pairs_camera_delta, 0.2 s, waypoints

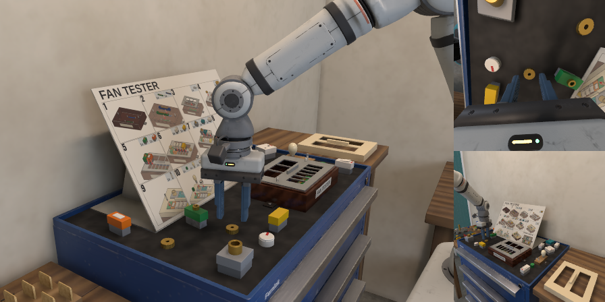R 11 118 774, 0 95 30, -97 -7 22, 36. Camera 389, 1 -95 -30

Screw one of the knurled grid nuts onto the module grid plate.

position x=+0 y=+3 z=+1
